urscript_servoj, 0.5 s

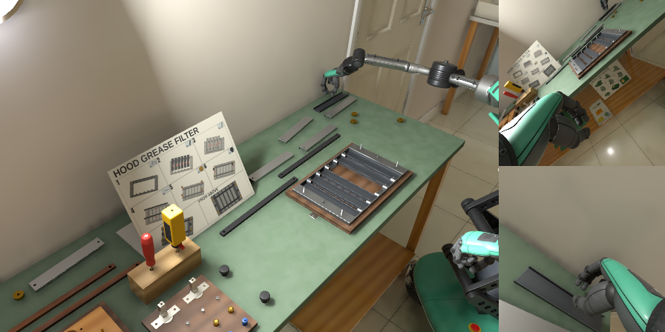R joints 80 65 -58 53 54 -64 35, 597 -655 43, -1 -1 -100, 69 -72 0, 16, tips 15 31 125, 24 62 125, 7 62 126, -10 40 66, -21 39 59. L joints 88 88 -62 97 116 -77 -42, 471 405 155, 0 0 -100, -63 78 0, 8, tips 15 -35 124, 24 -58 125, 6 -59 125, -10 -40 66, -22 -39 59. Torso joints 193. Base. Camera 1041 1055 991, -4 -78 -62, -100 4 1
servoj([1.3890, 1.1290, -1.0046, 0.9197, 0.9407, -1.1127, 0.6119]) # right
rq_move(214) # right
set_thumb([0.015, 0.031, 0.125]) # right
set_index([0.024, 0.062, 0.125]) # right
set_middle([0.007, 0.062, 0.126]) # right
set_ring([-0.010, 0.040, 0.066]) # right
set_little([-0.021, 0.039, 0.059]) # right
servoj([1.5379, 1.5445, -1.0804, 1.6927, 2.0221, -1.3512, -0.7298]) # left
rq_move(233) # left
set_thumb([0.015, -0.035, 0.124]) # left
set_index([0.024, -0.058, 0.125]) # left
set_middle([0.006, -0.059, 0.125]) # left
set_ring([-0.010, -0.040, 0.066]) # left
set_little([-0.022, -0.039, 0.059]) # left
set_torso([0.193])
set_base([0.000, 0.000, 0.0000])

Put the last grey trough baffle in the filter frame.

servoj([1.3764, 1.1280, -1.0077, 0.9299, 0.9329, -1.1091, 0.6363]) # right
set_thumb([0.015, 0.032, 0.125]) # right
set_index([0.024, -0.058, 0.126]) # left
set_little([-0.021, -0.039, 0.059]) # left
set_base([0.000, 0.000, -0.0001])
